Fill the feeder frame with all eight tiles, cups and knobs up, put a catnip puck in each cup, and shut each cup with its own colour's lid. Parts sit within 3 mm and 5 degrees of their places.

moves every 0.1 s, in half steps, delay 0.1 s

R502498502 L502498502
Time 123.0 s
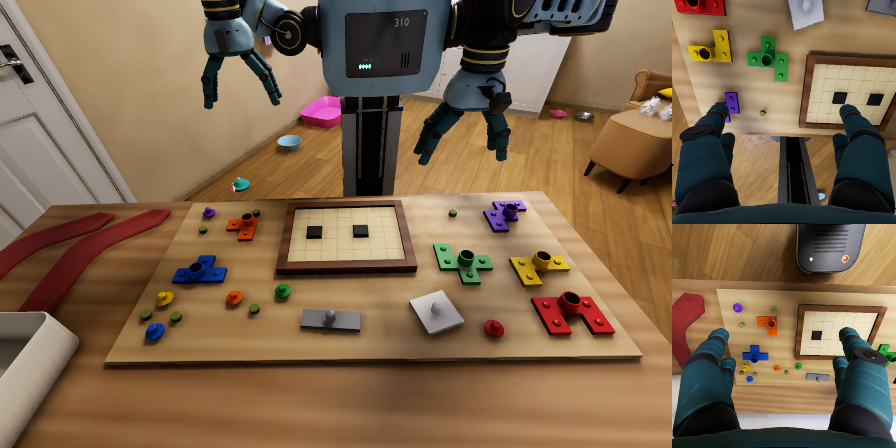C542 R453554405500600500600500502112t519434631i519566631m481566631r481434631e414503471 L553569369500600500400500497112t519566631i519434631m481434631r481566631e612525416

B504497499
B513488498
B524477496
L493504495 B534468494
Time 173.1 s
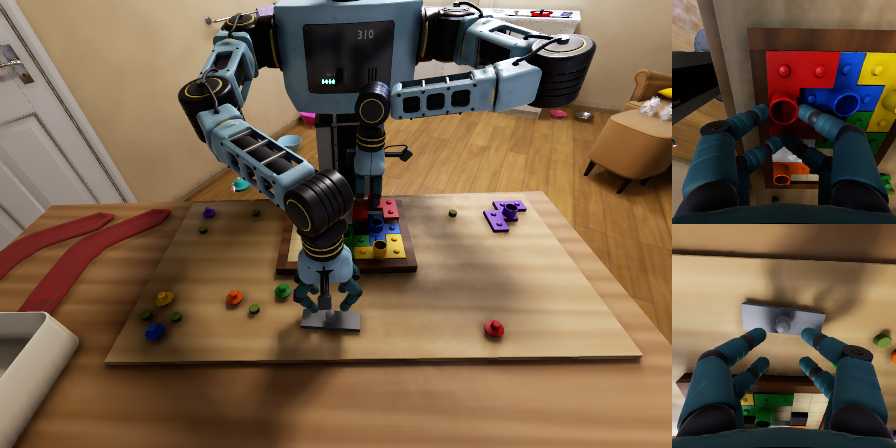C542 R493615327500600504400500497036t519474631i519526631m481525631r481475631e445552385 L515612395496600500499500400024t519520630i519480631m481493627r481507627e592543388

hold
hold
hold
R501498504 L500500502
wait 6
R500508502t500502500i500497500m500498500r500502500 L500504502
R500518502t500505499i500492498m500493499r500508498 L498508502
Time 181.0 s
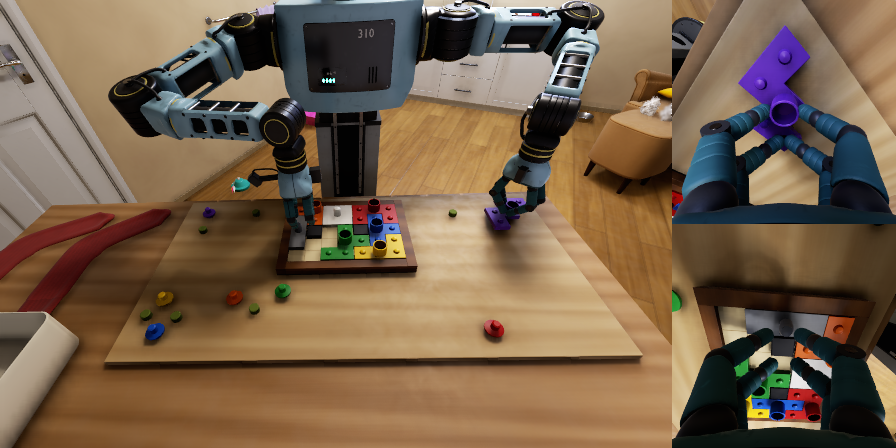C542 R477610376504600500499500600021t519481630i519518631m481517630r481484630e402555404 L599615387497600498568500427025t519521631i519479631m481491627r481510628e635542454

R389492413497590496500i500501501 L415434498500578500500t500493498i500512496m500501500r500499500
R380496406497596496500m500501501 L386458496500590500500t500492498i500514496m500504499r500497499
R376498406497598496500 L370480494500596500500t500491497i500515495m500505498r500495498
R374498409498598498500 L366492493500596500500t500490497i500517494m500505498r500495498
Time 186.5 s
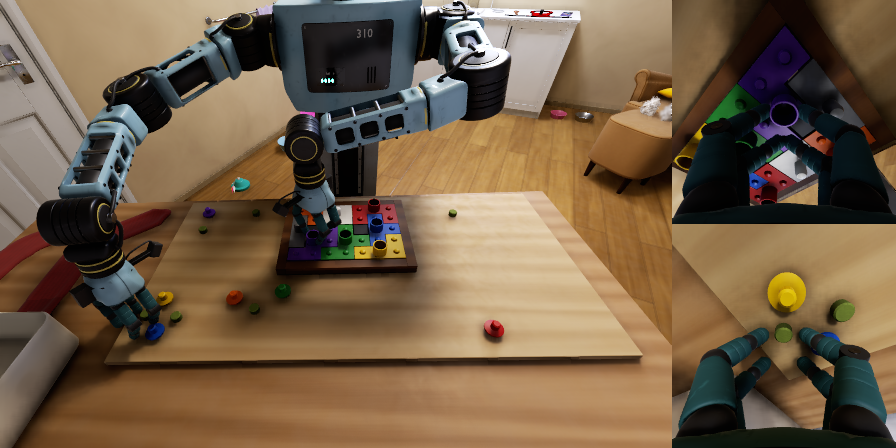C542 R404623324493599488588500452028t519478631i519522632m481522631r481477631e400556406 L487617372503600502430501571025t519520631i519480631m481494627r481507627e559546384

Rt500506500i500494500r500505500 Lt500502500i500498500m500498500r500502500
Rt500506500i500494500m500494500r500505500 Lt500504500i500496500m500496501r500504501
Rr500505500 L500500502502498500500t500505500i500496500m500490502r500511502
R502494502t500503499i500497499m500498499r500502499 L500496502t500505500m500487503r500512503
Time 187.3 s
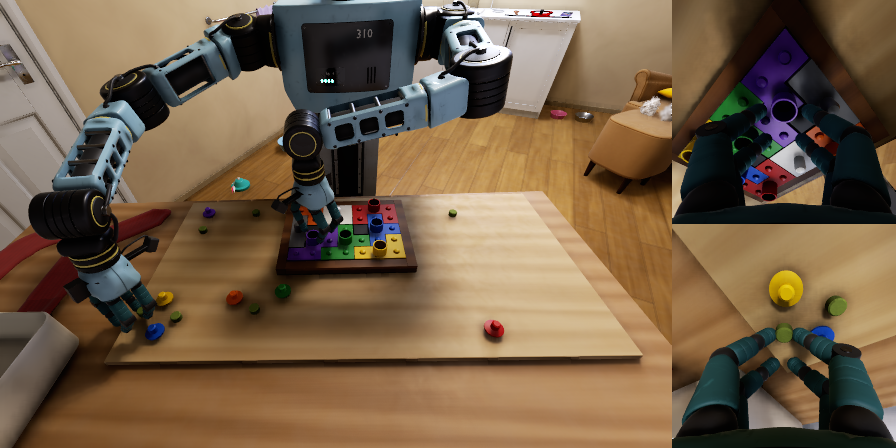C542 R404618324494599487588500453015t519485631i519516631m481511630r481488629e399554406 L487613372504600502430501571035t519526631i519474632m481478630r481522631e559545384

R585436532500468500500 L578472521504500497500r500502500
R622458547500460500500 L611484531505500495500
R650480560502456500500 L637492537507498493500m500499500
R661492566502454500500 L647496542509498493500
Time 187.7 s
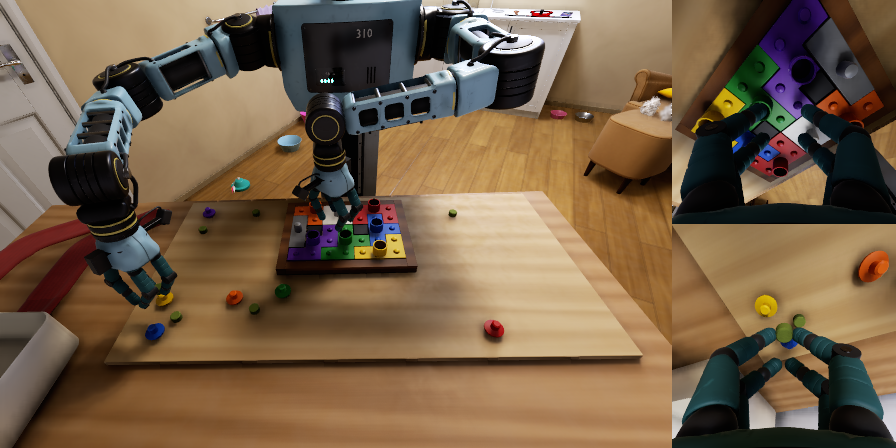C542 R421608330496599486596500472014t519485631i519516631m481509629r481490628e396551410 L503609376505600504430501571035t519525631i519474632m481476631r481524631e575541384

R665498568502452500500e507506493 L652498543509498491500e626484531
R665500568502452500500e521506477 L652498543509498491500
R665500568502452498500 L650498543509498491500
R665500568502452498500 L650498545509498493500
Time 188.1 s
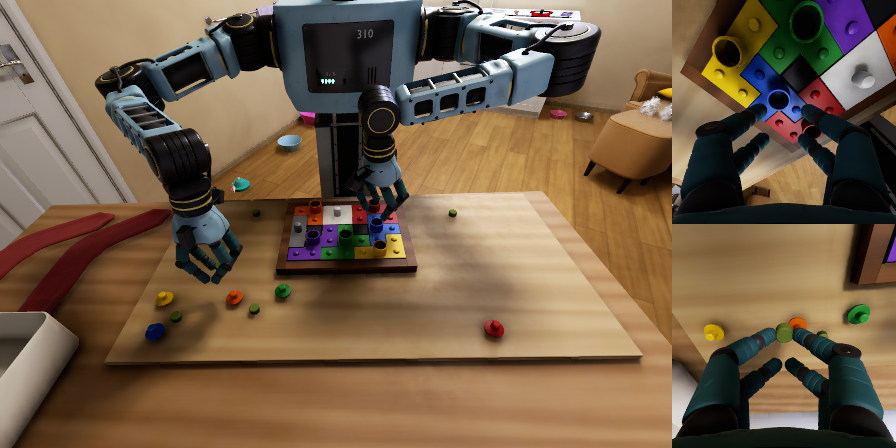C542 R448608341499599485600501498014t519485631i519516631m481509629r481490628e398552407 L528608384509599508429500570035t519525631i519474632m481475631r481525631e597538390

R665500570502452498500 L652498545509498491500
R665500570502452500500 L650498543509498491500
R663498570502452500500 L645500542509498491500
R657498567502454498500 L637504541509498493500
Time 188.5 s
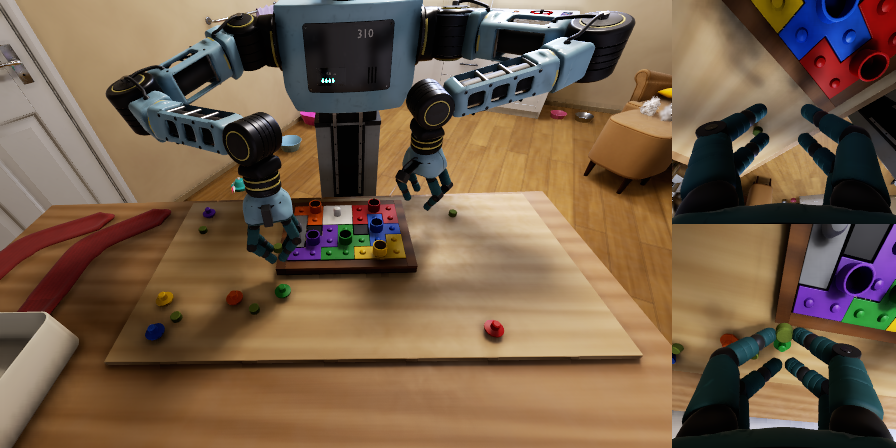C542 R476608352503599486597501525014t519485631i519516631m481509629r481490628e408555399 L552608391512599512428500570035t519525631i519474632m481475631r481525631e617538406

R642498563500458498500 L618516536509498493500
R623500555500464498500e577506459 L597526531507498493500
R597500545500472498500 L566536521505500493500
R573500532502478498500 L540540513
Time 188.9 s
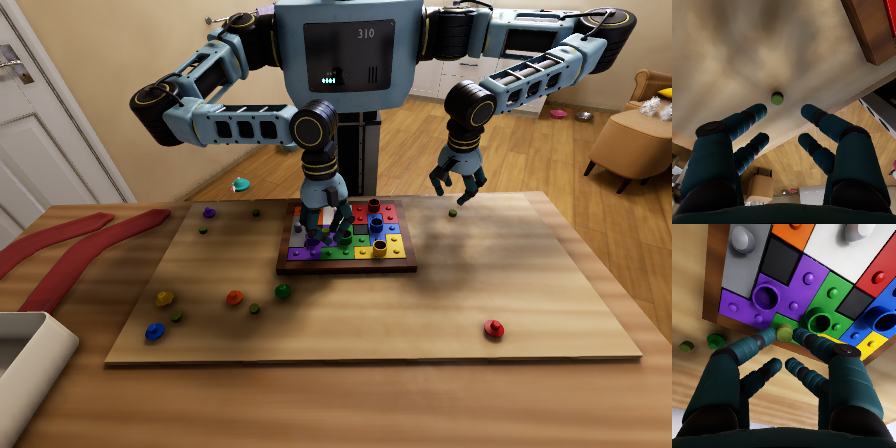C542 R496608361505599487590501544014t519485631i519516631m481509629r481490628e418556393 L569611396514598516428499569035t519525631i519474632m481475631r481525631e627540419

R546504522502486498500 L517536508503500495500
R526508512500490498500 L507528503
L500516502
R503504506
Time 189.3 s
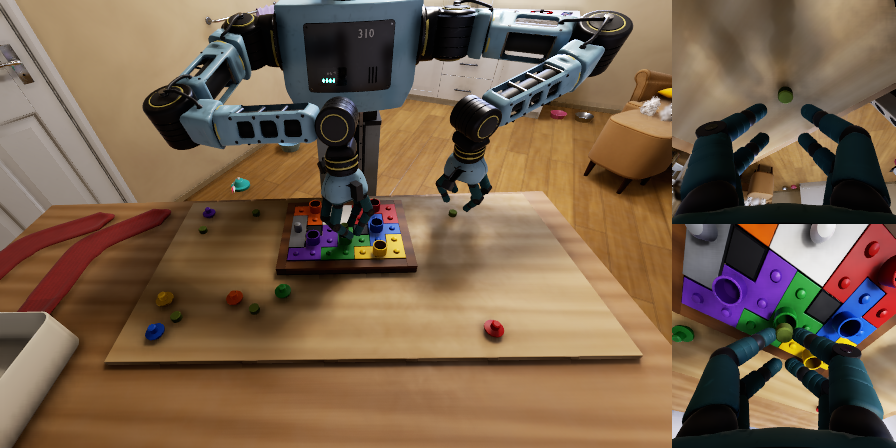C542 R504609365507599488585500552014t519485631i519516631m481509629r481490628e426557390 L573617397516597518428499569035t519525631i519474632m481475631r481525631e628542422

hold
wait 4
R498500500
R496500501 L496500503
hold
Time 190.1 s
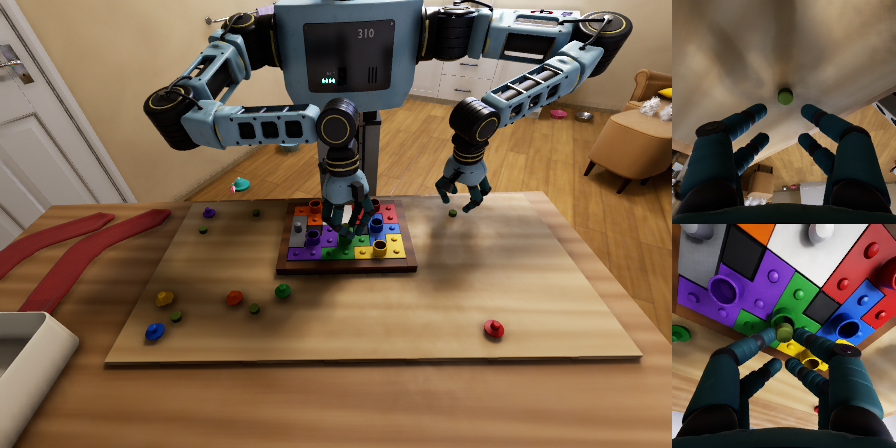C542 R504609365507599488585500552014t519485631i519516631m481509629r481490628e426557390 L573617397516597518428500569035t519525631i519474632m481475631r481525631e628542422

hold
L496498501
hold
hold
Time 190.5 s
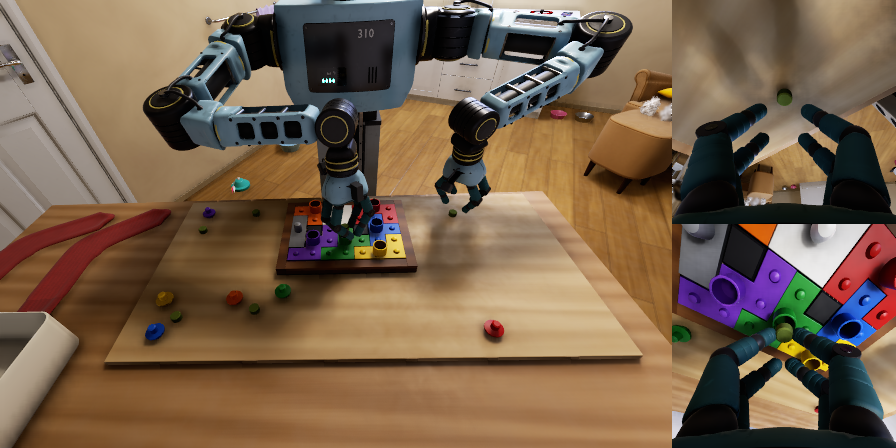C542 R504609365507599488585500552014t519485631i519516631m481509629r481490628e425557390 L572617397516597518428500569035t519525631i519474632m481475631r481525631e628542421

R498504502
R498510502
R498514502
R498516500
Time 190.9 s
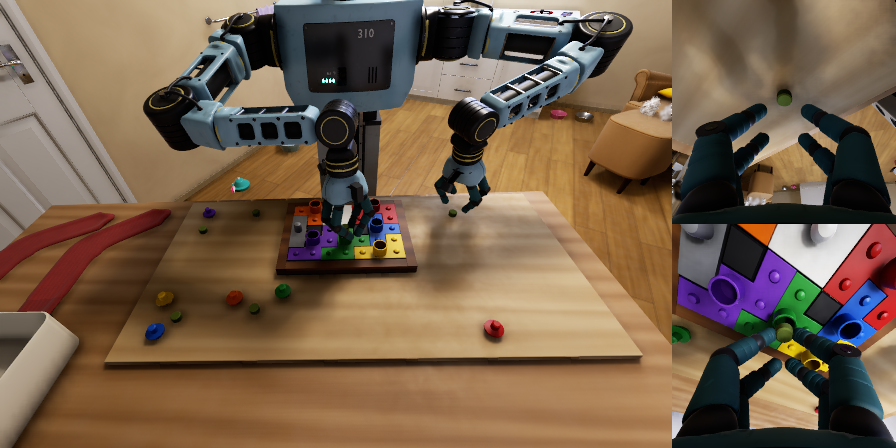C542 R504610365507599488585500552014t519485631i519516631m481509629r481490628e425558390 L572617397516597518428500569035t519525631i519474632m481475631r481525631e628542421

hold
R500506502
R500502502
hold
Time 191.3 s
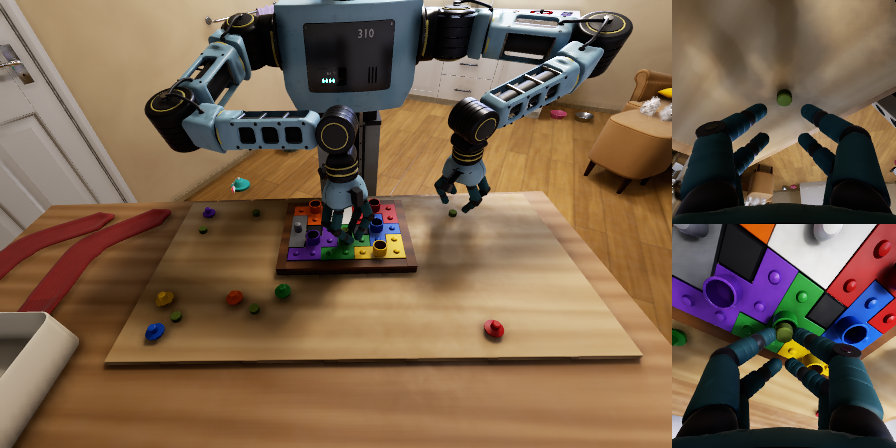C542 R504612365507599488585500552014t519485631i519516631m481509629r481490628e426559390 L572617397516597518428500569035t519525631i519474632m481475631r481525631e628542421

hold
hold
Rt500502499i500495498
Rt500499500i500499500
Rt500498500i500502500m500502500r500498500
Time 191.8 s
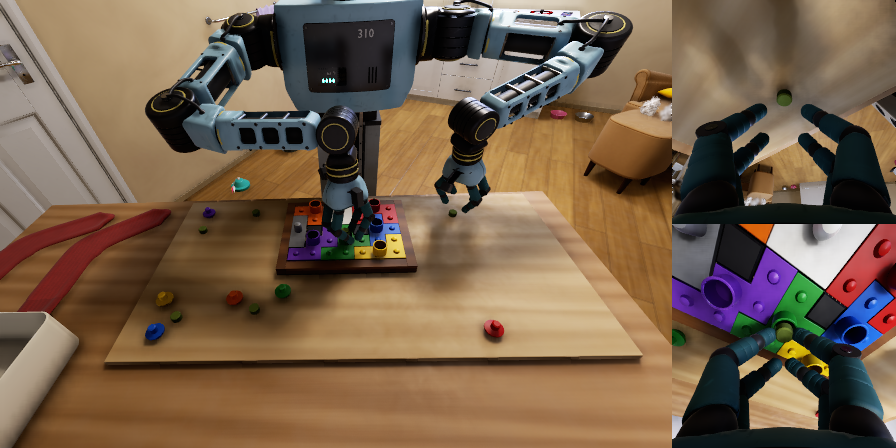C542 R504613365507599488585500552015t519485631i519516631m481509629r481490628e426559390 L572617397516597518428500569035t519525631i519474632m481475631r481525631e628542421

R498500502500498500500t500496500i500505500m500505500r500495500
Rt500493500i500508500m500510501r500491501
R496496503m500511502r500491502
R492486499502498500500i500503500m500509502r500492502
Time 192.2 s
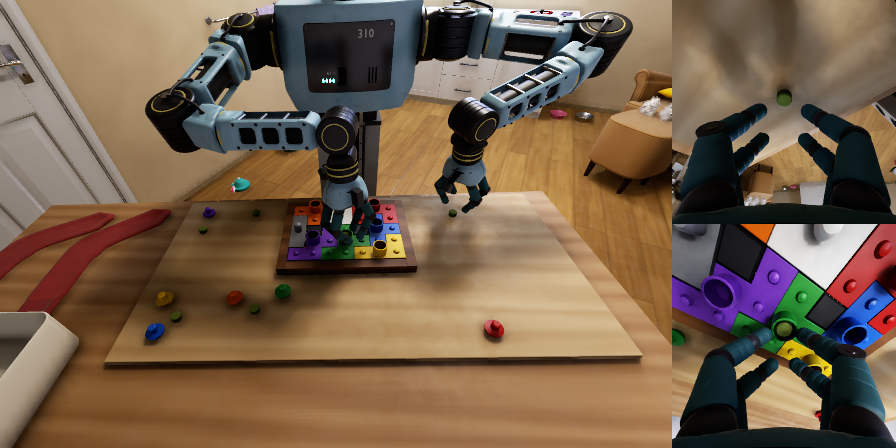C542 R504613365507599488585500553029t519478631i519523632m481517630r481483629e426559390 L572617397516597518428500569035t519525631i519474632m481475631r481525631e628542421

R479474491502494500500
R448474475502482502500m500503501
R413480458502468502500r500498501
R383488444503458504500m500502500
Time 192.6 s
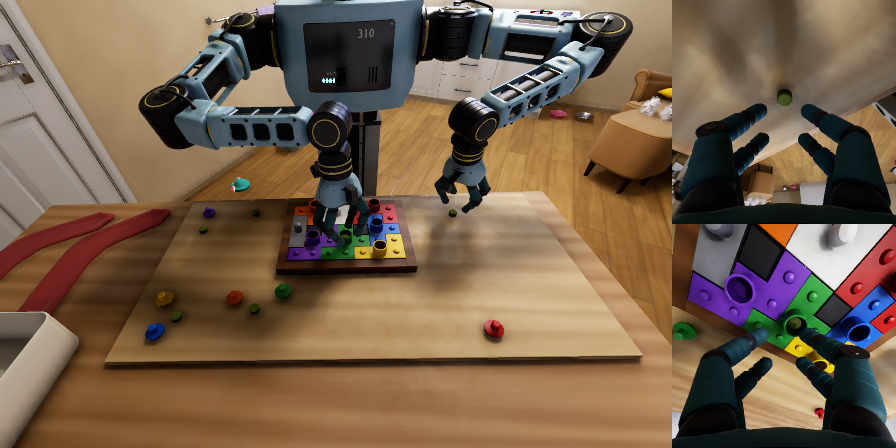C542 R500609362508599489582500558031t519476632i519523632m481522631r481478631e423557391 L572617397516597518428500569035t519525631i519474632m481475631r481525631e628542421

R368494438503452504500m500501500 L498498502
R361498435503450504500
R361500435503450504500
R361500435503450504500
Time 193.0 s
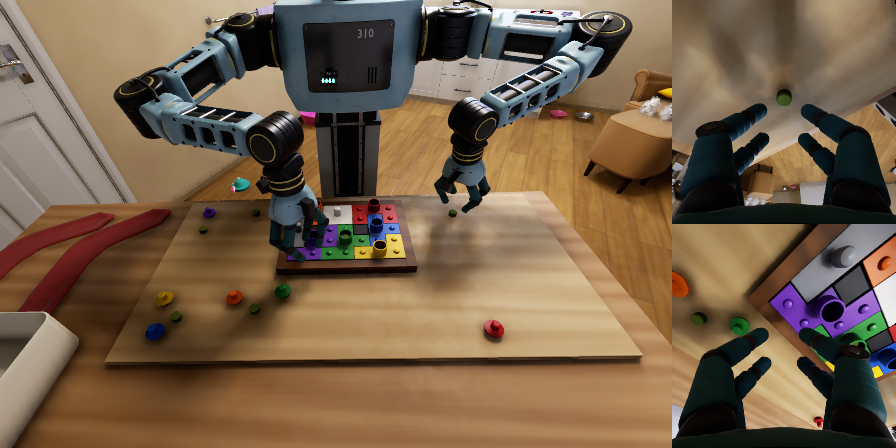C542 R475608350509599494560499580031t519476632i519523632m481523631r481477631e408553398 L572617397516597518428500569035t519525631i519474632m481475631r481525631e628542422

R360500435501450504500
R360500435501450506500
R360500435501448506500
R362500437501450506500
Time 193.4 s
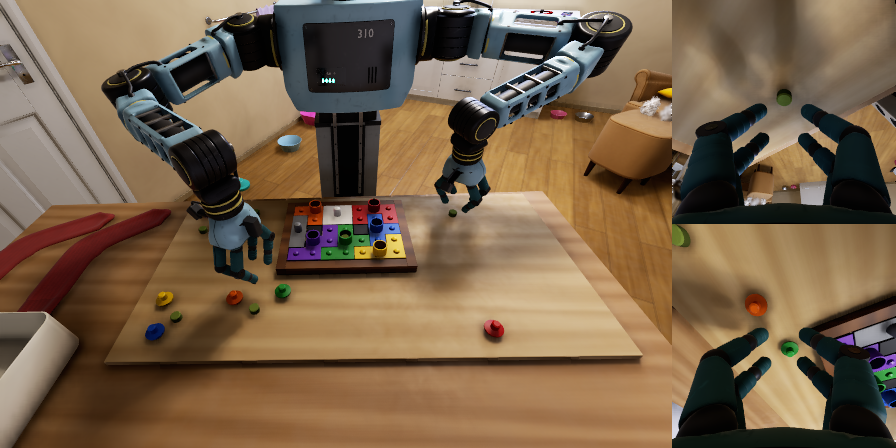C542 R452609339508600498534499594031t519476632i519523632m481523631r481477631e403551402 L572617397516597518428500569035t519525631i519474632m481475631r481525631e628542422

R366502440499452506500
R382508448499456506500
R399516456499462504500
R429528470499470504500
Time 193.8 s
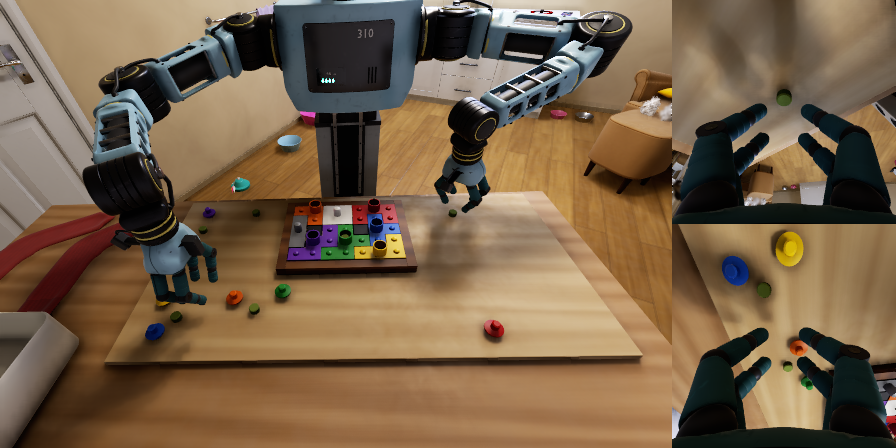C542 R431610329506600501509499600031t519476632i519523632m481523631r481477631e403551401 L572617397516597517428500569035t519525631i519474632m481475631r481525631e628542422

R455536480499478504500
R477536491499486504500
R492528497498492502500
R498516502
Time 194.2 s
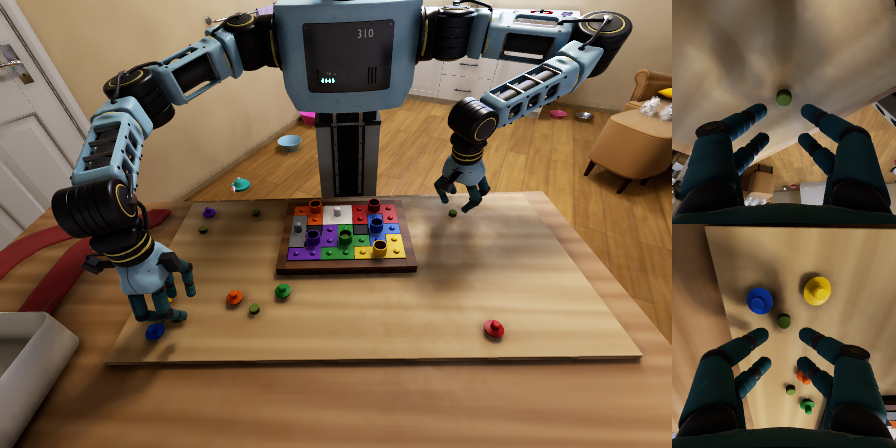C542 R425616326504600501498499600031t519476632i519523632m481523631r481477631e405552400 L572617397516597518428500569035t519525631i519474632m481475631r481525631e628542422

R501508504498498502500
hold
R500500502
hold
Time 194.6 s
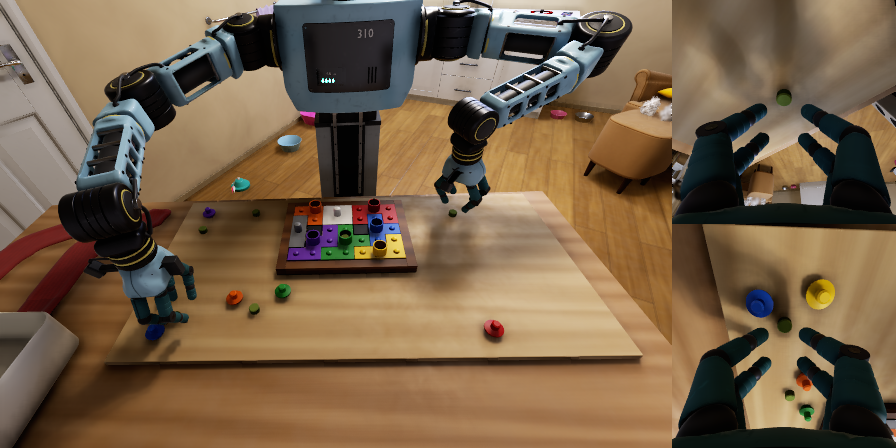C542 R425617326503600500498500600031t519476632i519523632m481523631r481477631e405553400 L572617397516597518428500569035t519525631i519474632m481475631r481525631e628542422

hold
hold
hold
R502498502
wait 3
R503510504
R503522506500500498500
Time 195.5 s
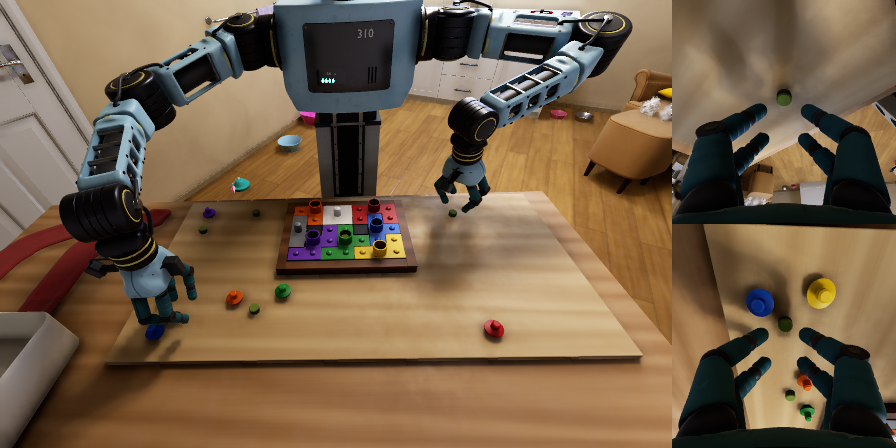C542 R425617326503600500498500600031t519476632i519523632m481523631r481477631e405553400 L572617397516597518428500569035t519525631i519474632m481475631r481525631e628542422

R503532506
R501532504
R501526504
R500520502
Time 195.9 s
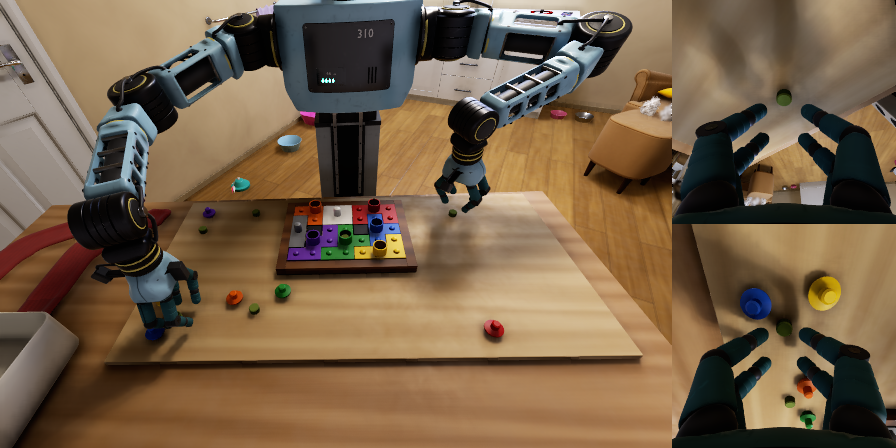C542 R426622326504600501498500600031t519476632i519523632m481523631r481477631e406555400 L572617397516597518428500569035t519525631i519474632m481475631r481525631e628542422

hold
hold
hold
hold
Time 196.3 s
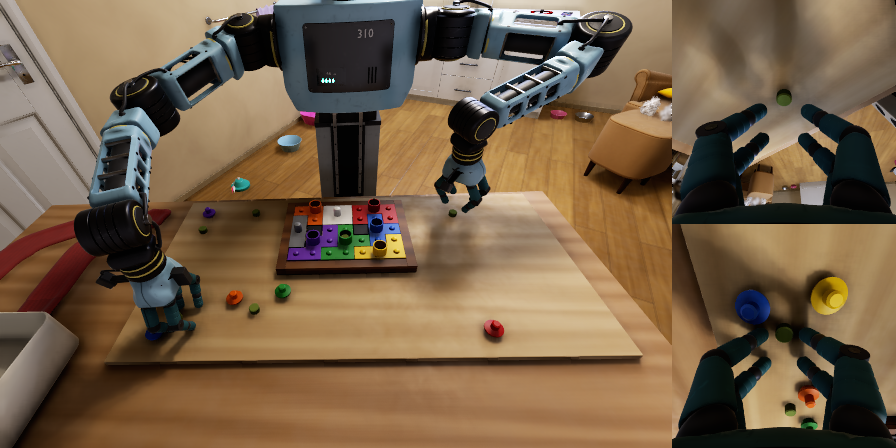C542 R426624326504600500498500600031t519476632i519523632m481523631r481477631e406555400 L572617397516597518428500569035t519525631i519474632m481475631r481525631e628542422

Rt500506500i500494500m500495500r500506500
hold
R499500504500498500500t500506500i500494500m500495500r500506500
Rt500506500i500494500m500495500r500506500
Rm500495500
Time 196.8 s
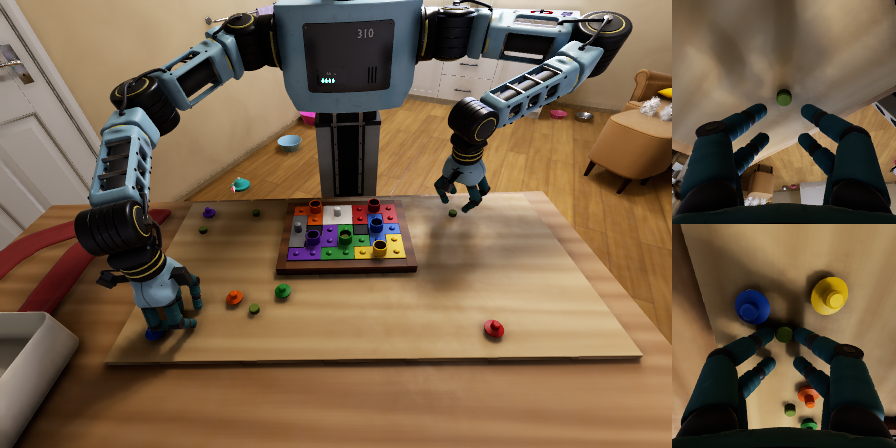C542 R425624326504600500497500600017t519484632i519517632m481517631r481484631e406555400 L572617397516597518428500569035t519525631i519474632m481475631r481525631e628542422

R500494502t500503499i500495498m500497499r500504499
R500472502t500505498i500492497m500495498r500506498
R503444504498502500500t500504498i500494497m500497498r500503498
R516424512i500493497m500497499r500503498
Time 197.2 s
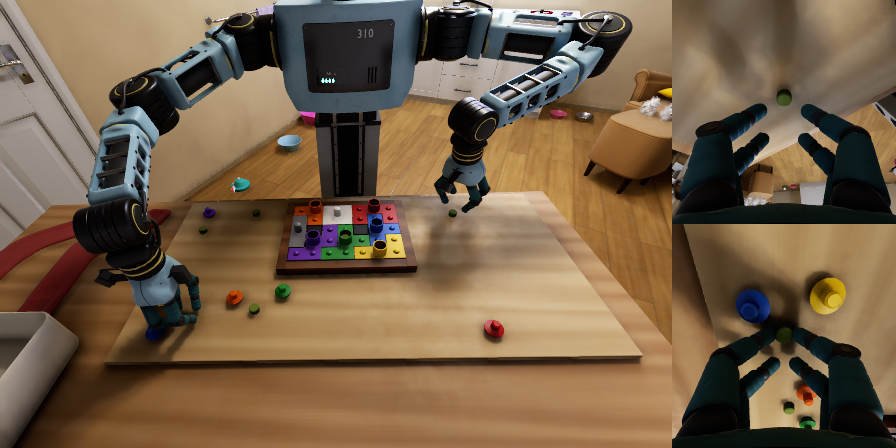C542 R426622326504600500497500600015t519485631i519516631m481513630r481489630e406555400 L572617397516597518428500569035t519525631i519474632m481475631r481525631e628542422

R538420525
R574438550e478474515
R605460570502500500500
R627480587
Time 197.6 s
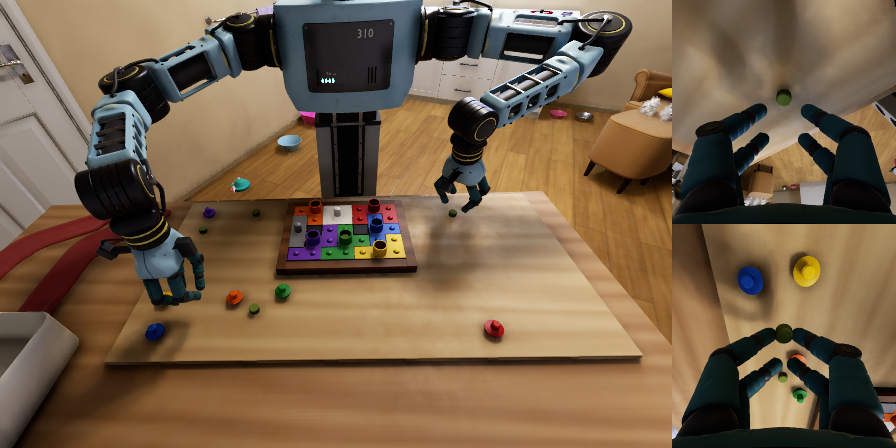C542 R435609333504600499498501600015t519485631i519515631m481511629r481491629e401550403 L572617397516597518428500569035t519525631i519474632m481475631r481525631e628542421

R638492594
R641498595
R641500597
R641500595
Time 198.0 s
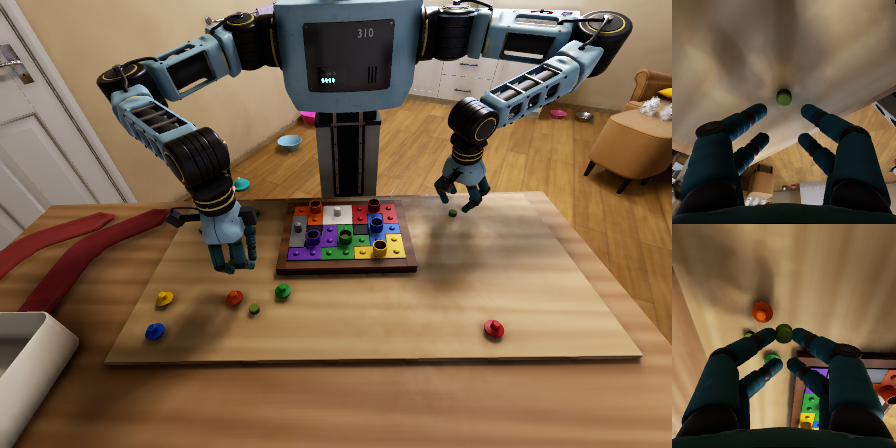C542 R458609348503600499498501600015t519485631i519515631m481511629r481491629e402551403 L572617397516597518428500569035t519525631i519474632m481475631r481525631e628542421

R636500594
R625500585
R610500575
R587500560
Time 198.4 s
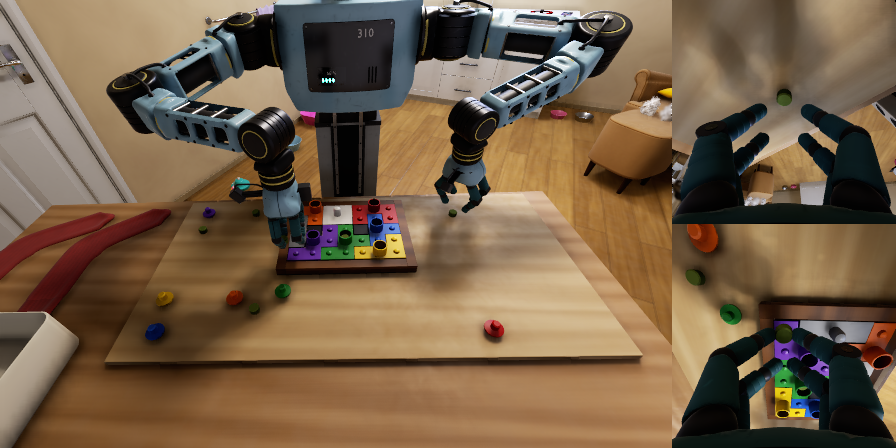C542 R477609361504600499498501600015t519485631i519515631m481511629r481491629e407552399 L572617397516597518428500569035t519525631i519474632m481475631r481525631e628542421

R567502547
R543506530
R525508519
hold
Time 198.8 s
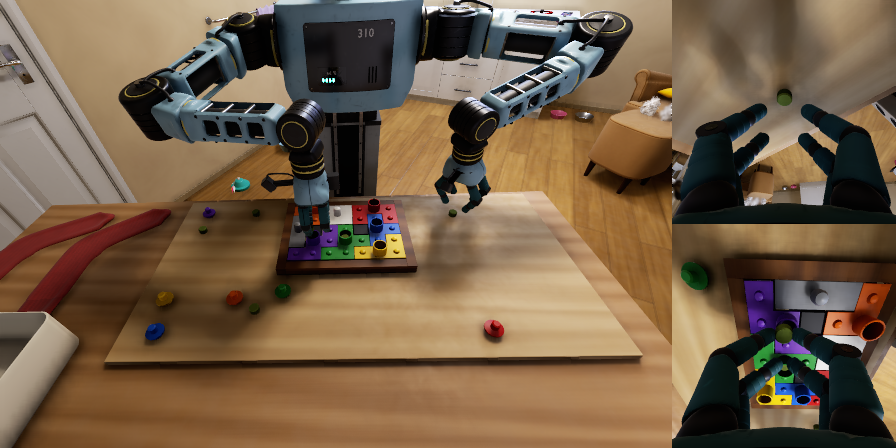C542 R488609369504600500498500600015t519485631i519515631m481511629r481491629e414555395 L572617397516597518428500569035t519525631i519474632m481475631r481525631e628542421

hold
hold
R498500502
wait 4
R498500500
hold
hold
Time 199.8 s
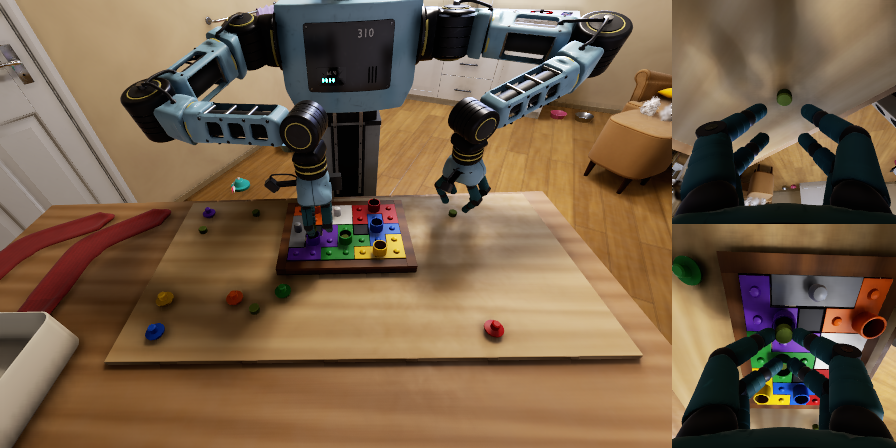C542 R489610369504600500498500600015t519485631i519515631m481511629r481491629e414555395 L572617397516597518428500569035t519525631i519474632m481475631r481525631e628542421

R498500502
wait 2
R499504504 L498510502t500498500i500505499m500503500r500497500
R499510504 L498518502t500496499i500508498m500507499r500493499
R499514504e498498500 L500526502t500498500i500504499m500503500r500497500
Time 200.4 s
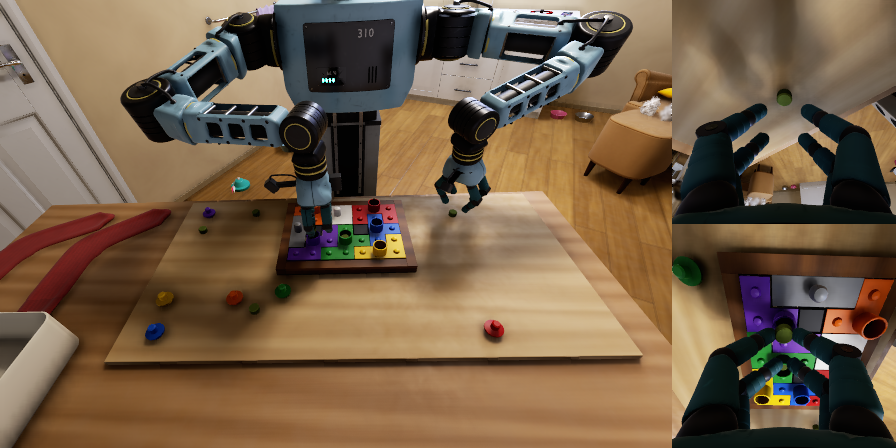C542 R489610369504600500498500600015t519485631i519515631m481511629r481491629e414555395 L572618397516597518428500569031t519524631i519477631m481476631r481523631e628543421

R498514502 L500526502i500499500m500499500r500501500
R498510502 L500522502
R498506502 L498516502
L498510502
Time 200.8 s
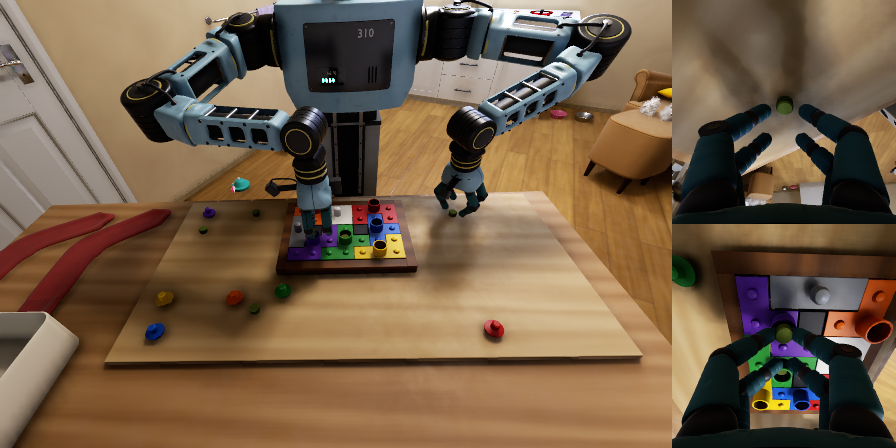C542 R489613369504600500498500600015t519485631i519515631m481511629r481491629e414555395 L572622397516597518428500569029t519523631i519478631m481477631r481522631e627544420

hold
hold
hold
Ri500496499 Lt500495500i500505500m500505500r500495500
R498500502500498500500t500501500i500499500 L498498502498498500500t500499500i500502500m500502500r500498500
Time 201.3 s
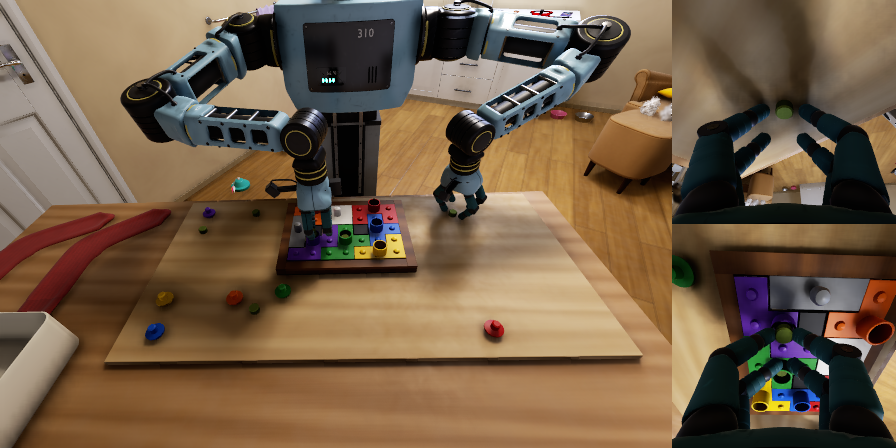C542 R488613369504600500498500600015t519485631i519515631m481511629r481491629e414555395 L572623397516597518428500569029t519523631i519477631m481477631r481523631e627544420

Rt500499500i500501500m500501500r500499500 Lt500496499i500506499m500506499r500494499
Rt500496500i500503500m500504500r500496500 Lt500496500i500504500m500504500r500496500
Rt500494500i500505499m500506500r500494500
R498496502500498500500t500492500i500507500m500509501r500490502 L498496502t500497501i500503501m500503501r500497501
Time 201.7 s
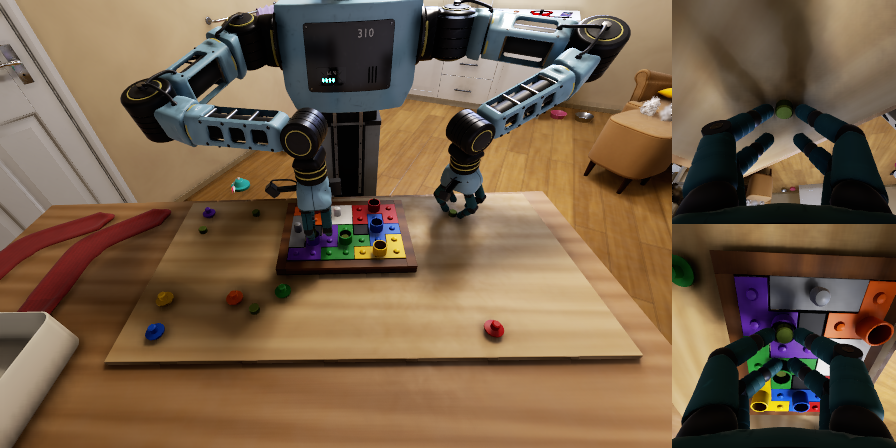C542 R488613369504600500497500600018t519483631i519517631m481512629r481490629e414555395 L572623397516597517427500568020t519518630i519482630m481482630r481518630e627544420

R492486503t500495500i500504500m500508502r500491502 L498472502t500496500i500504500m500504500r500496500
R481476507500496500500t500498500i500502500m500506501r500493502 L496446501t500499500i500502500m500501500r500499500e503480504
R446474518500490500500m500504501r500495501 L476424501500502500500t500498499i500504498m500503499r500497499e496472488
R411478527500484500500 L448420503i500505498e479472463
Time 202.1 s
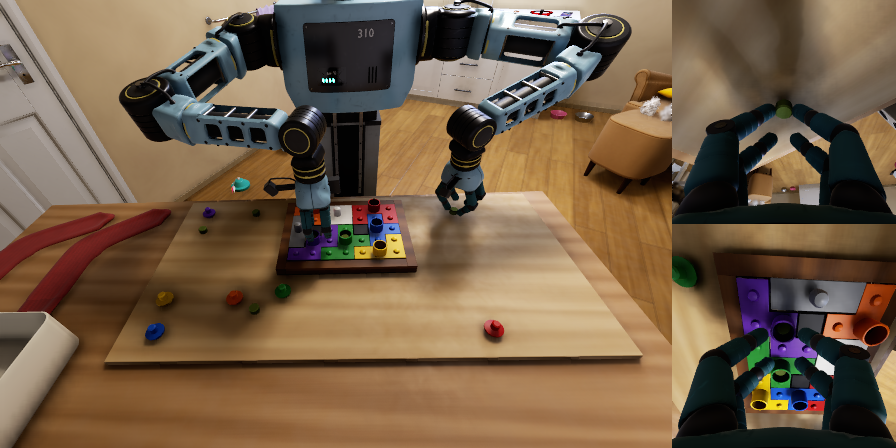C542 R487611370504600500495500600030t519476631i519523631m481521631r481479631e411554396 L572618397516597517427500568016t519516631i519484631m481485631r481515631e628541421

R376488536500476500500 L404436506t500495498i500507497m500505498r500495498e446478417
R358494540500472500500 L366460509t500494498i500507498m500505498r500495498e412480381
R351498543500470502500 L344482508m500504499
R349500546500470502500 L340492509r500498500
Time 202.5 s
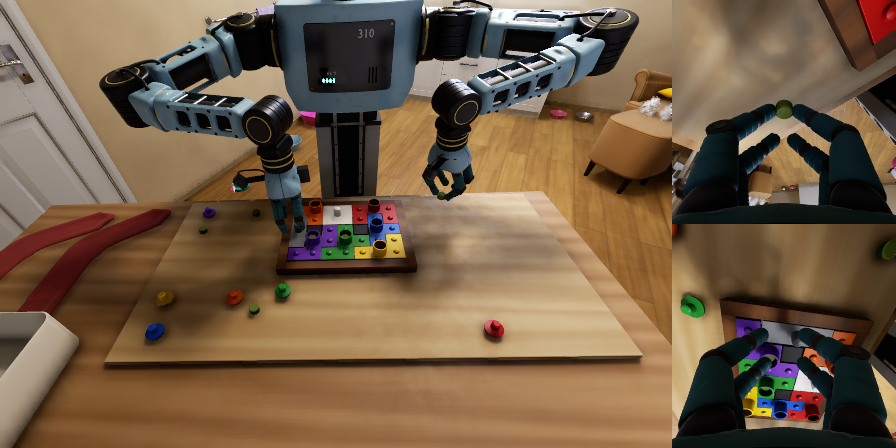C542 R467609375505600500482501598030t519476631i519523631m481523631r481477631e394550412 L556608397517597516428501569015t519515631i519484631m481490629r481510629e616538405

R349500546502470502500 L352498511
R351500545502470502500 L368500513
R355500545502470502500 L394500511
R362502542500472502500 L420502507
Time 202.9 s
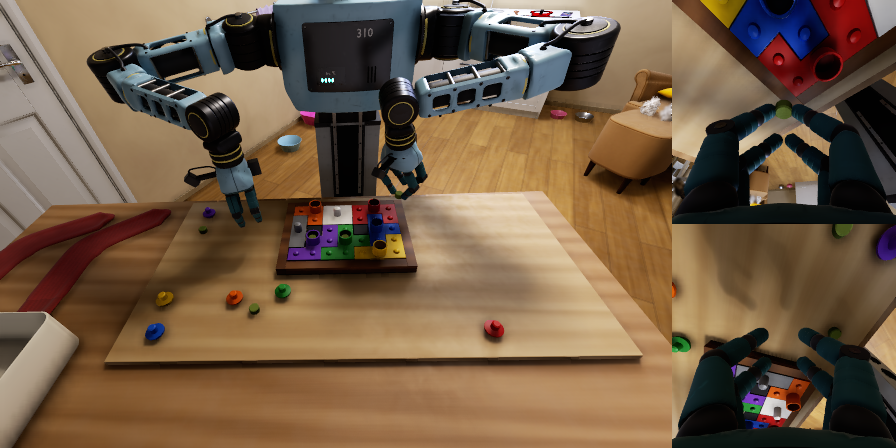C542 R442609382504600501465501594030t519476631i519523631m481523631r481477631e382544435 L532608398517597517428501569015t519515631i519484631m481491629r481509629e596539390

R380510537500474502500 L448506503
R401518530500478502500 L470510502
R432528522500484502500
R458534514500488502500
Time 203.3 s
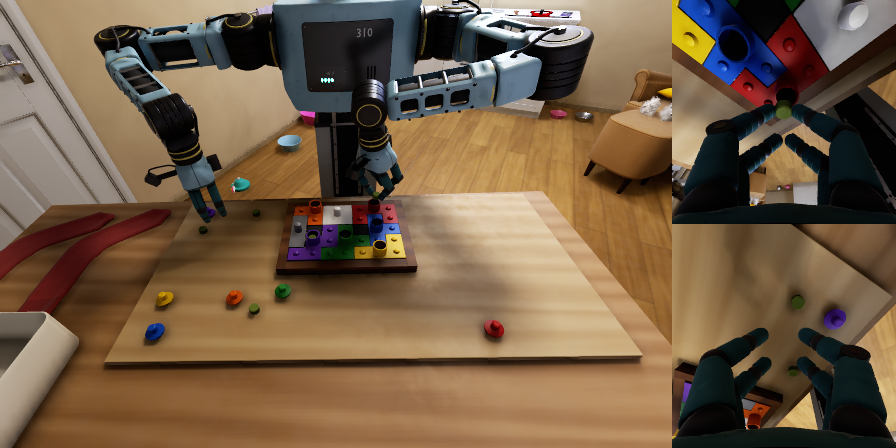C542 R424610387504600502453501588030t519476631i519523631m481523631r481477631e380541448 L523608398517597517428500569015t519515631i519484631m481491629r481509629e589540387

R479532509
R491526505500496500500
R499516504500498500500
hold
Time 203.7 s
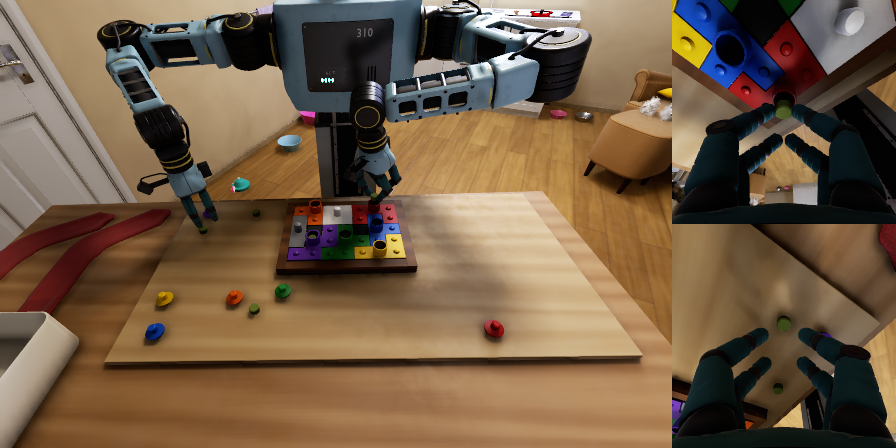C542 R418616388504600502448500585030t519476631i519523631m481523631r481477631e380540451 L523609398516597517428500569015t519515631i519484631m481491629r481509629e589541387

hold
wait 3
R504498501 L502500502
R504496501 L505500503
hold
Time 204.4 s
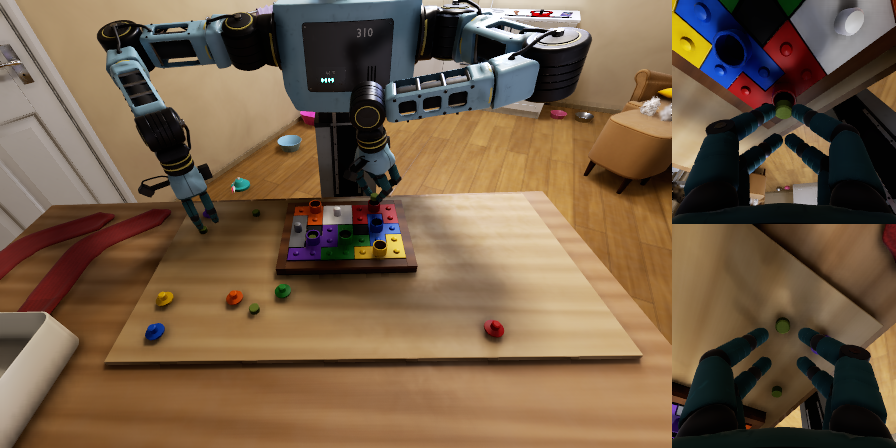C542 R418617388504600502448500585030t519476631i519523631m481523631r481477631e380540451 L523609398516597517428500569015t519515631i519484631m481491629r481509629e589541387

hold
L502500502
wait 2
R504510501 L502504502
R504522501 L502510502
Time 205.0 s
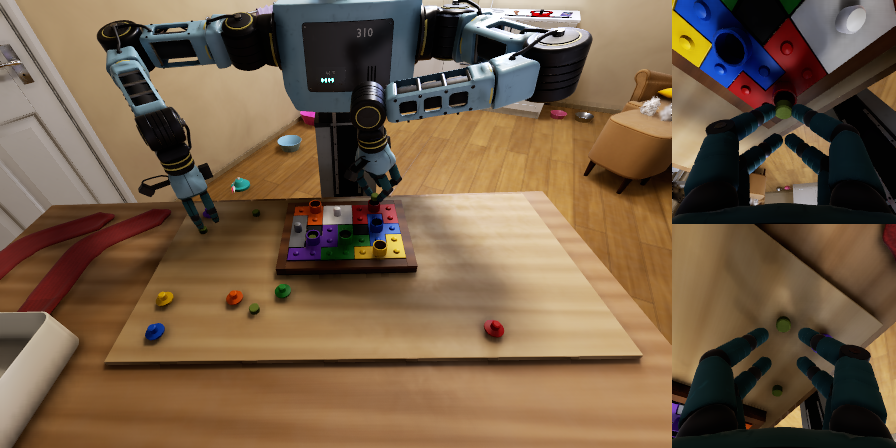C542 R418617388504600502448500585030t519476631i519523631m481523631r481477631e380540451 L523609398516597517428500569015t519515631i519484631m481491629r481509629e589541387

R505532503 L500514502
R503534504 L500516502t500496499i500508497
R503528504 L500512502
R502520502
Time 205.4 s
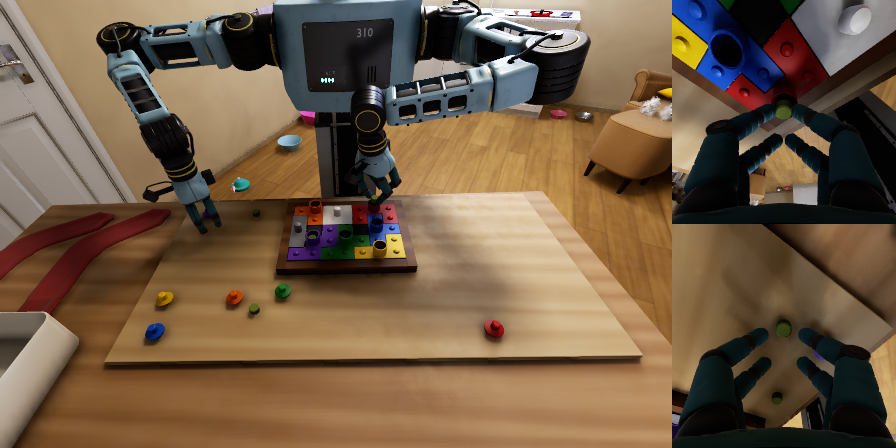C542 R418622388504600502448500585030t519476631i519523631m481523631r481477631e380541449 L523612398516597517428500569015t519515631i519484631m481491629r481509629e589542387

L502502502
hold
hold
hold
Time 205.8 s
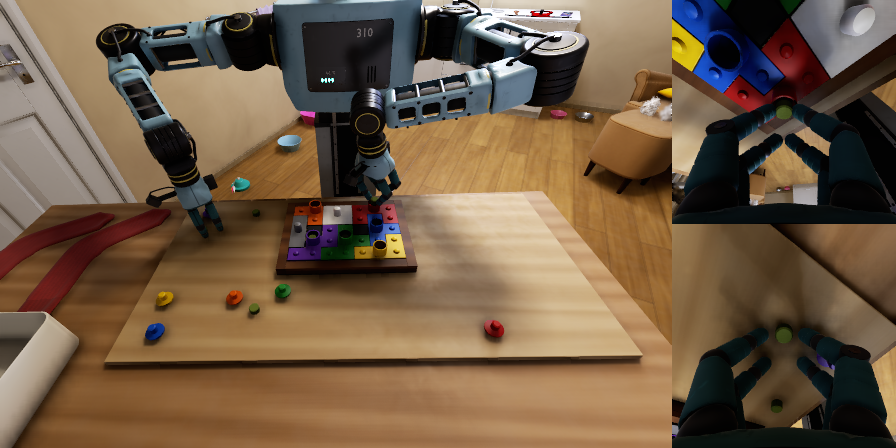C542 R419624389504600502448500585030t519476631i519523631m481523631r481477631e380542449 L523612398516597517428500569015t519515631i519485631m481491629r481509629e589542387

Rt500505500i500495500m500495500r500505500 L502500502500498500500t500498499i500504499
Lt500499500i500499500
R500498500500498500500t500506500i500495500m500495500r500505500 Lt500502500i500498500m500498500r500502500
Rt500506500i500495500m500495500r500505500 Lt500504500i500496500m500495500r500505500
Rt500505500i500495500m500495500r500505500 L500498502500498500500t500507500i500494500m500491501r500510501
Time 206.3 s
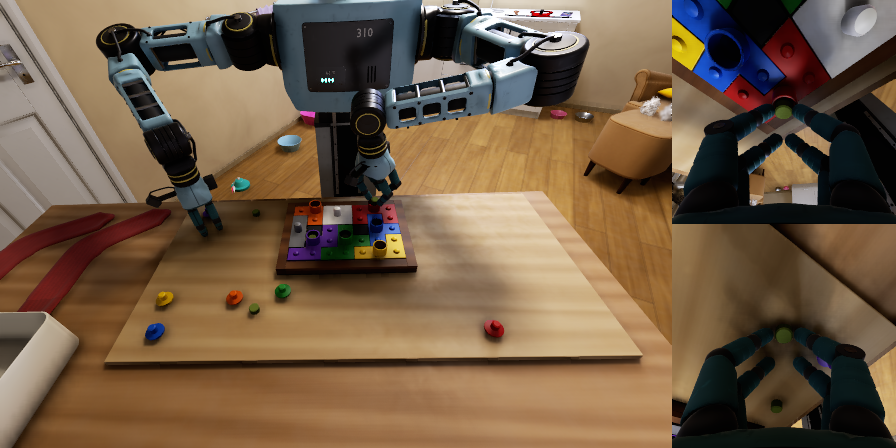C542 R418624388504600502447500585018t519483631i519517631m481517631r481483631e380542449 L523612398516597517427500568019t519517631i519482631m481489629r481511629e589542387

R502494502t500502499i500497499m500497499r500503499 L502496502t500505500i500496500m500491501r500510501
R502474502t500504498i500493498m500495498r500505498 L508486501500500500500m500492501r500508501
R505448503 L520474497498502502500m500495501
R518428501500502502500t500505499i500493498m500495499r500505499 L553468486497502505500m500497501
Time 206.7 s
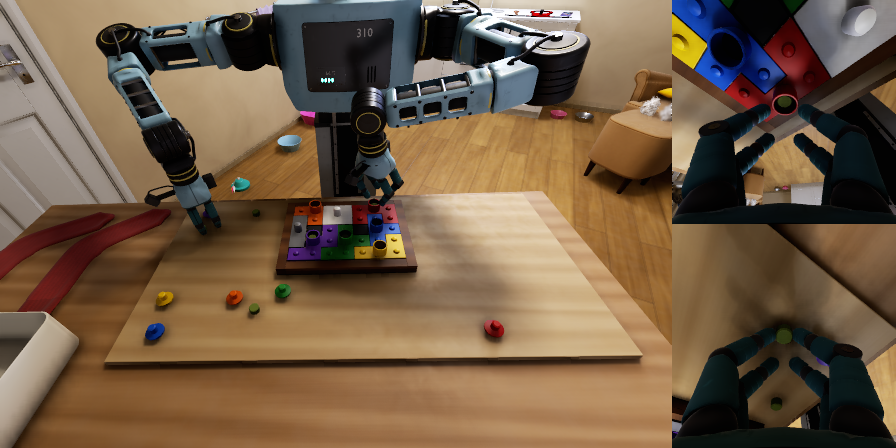C542 R418621388504600502447500585015t519485631i519516631m481512630r481488630e380541450 L524610398516597517427500568028t519522631i519478631m481480630r481520630e590541387

R541422502 L585468476493502507500m500498501r500502501
R581436499 L618474465491500507500
R619456499500500500500 L634478459491500507500e630476589
R646478502 L643482457491500507500
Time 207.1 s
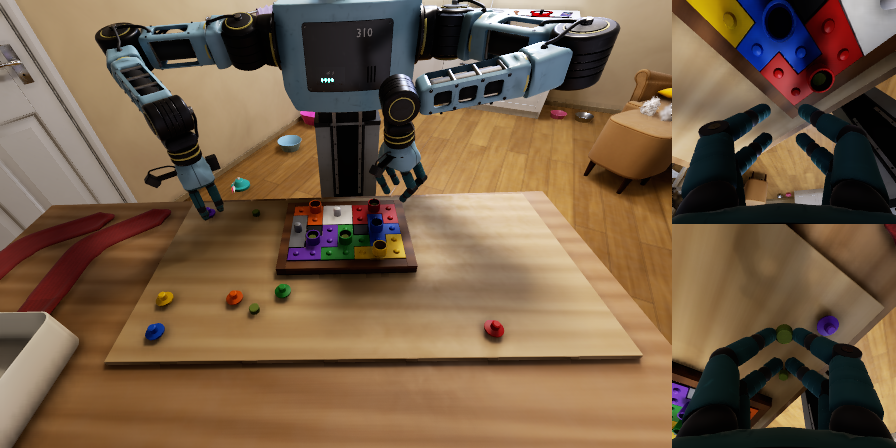C542 R429610388503600502448500585015t519485631i519516631m481509629r481491629e380541446 L540606393511599513427500569028t519522631i519478631m481478631r481522631e608538398

R657492508 L643482457491500507500
R660498514e543540365 L640482458491500507500
R661498522e559540360 L632482461491500507500
R655498527e577534360 L617486467491500505500
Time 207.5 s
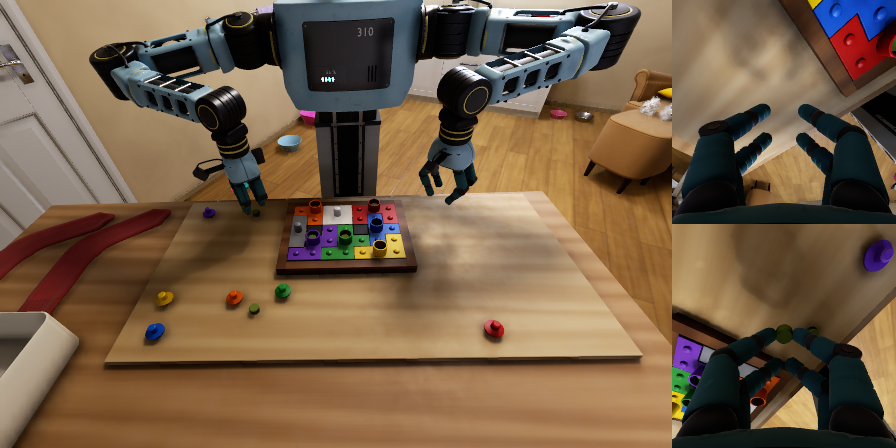C542 R452609389503600502448500585015t519485631i519516631m481509629r481491629e384547430 L561603386506599508427499569028t519522631i519478631m481478631r481522631e623537413

R650498533 L599488472493500505500
R634500534 L578490477494500503500
R614500534 L558492482496500503500
R589500528 L537498489496500501500
